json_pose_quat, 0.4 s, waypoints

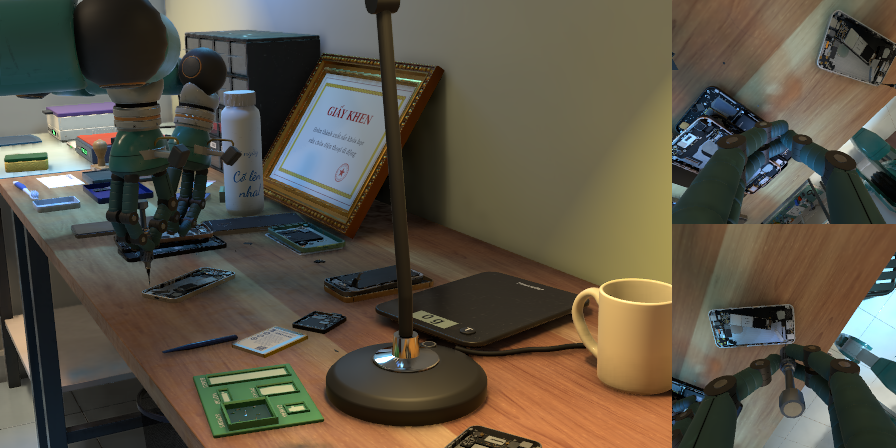R 469 -81 77, 0 -1 -100, -86 -51 0, 4, tips 0 -11 145, 12 10 146, -12 11 146. L 552 70 52, -28 -13 -95, -70 -65 30, 0, tips 0 5 145, 12 -3 147, -12 -5 146. Base. Camera 172 -1256 391, 43 87 -25, 90 -45 -2
{"right": {"position": [0.469, -0.081, 0.077], "rotation": [0.002, 0.868, -0.497, 0.003], "gripper": 0.004, "thumb": [0.000, -0.011, 0.145], "index": [0.012, 0.010, 0.146], "middle": [-0.012, 0.011, 0.146]}, "left": {"position": [0.552, 0.070, 0.052], "rotation": [0.117, 0.903, -0.401, -0.105], "gripper": 0.000, "thumb": [0.000, 0.005, 0.145], "index": [0.012, -0.003, 0.147], "middle": [-0.012, -0.005, 0.146]}, "base": [0.000, 0.000, 0.000]}

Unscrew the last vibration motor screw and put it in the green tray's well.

{"right": {"position": [0.469, -0.083, 0.077], "rotation": [0.002, 0.595, -0.803, 0.002], "gripper": 0.000, "thumb": [0.000, 0.010, 0.134], "index": [0.012, -0.005, 0.139], "middle": [-0.012, -0.007, 0.138]}, "left": {"thumb": [0.000, 0.003, 0.144], "index": [0.012, -0.001, 0.146], "middle": [-0.012, -0.004, 0.145]}}
